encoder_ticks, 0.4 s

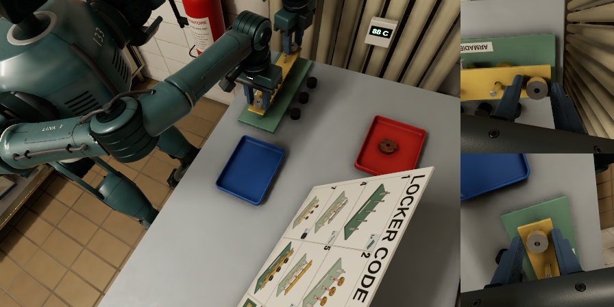R joints 101 -18 -96 59 -76 88 -8, 426 172 79, 0 0 -100, -99 11 0, 36. L joints 100 72 -95 100 94 -95 10, 435 392 78, -1 0 -100, 32 95 -1, 36. Torso joints 268. Base. Camera 650 -254 655, -33 39 -86, 89 44 -14
3196,1842,956,2715,1179,3045,1959,36,3188,2866,970,3187,3123,971,2157,36,268,0,0,2048

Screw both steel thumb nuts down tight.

3176,1845,982,2720,1145,3060,1389,36,3199,2867,957,3188,3125,975,2739,36,269,0,0,2048
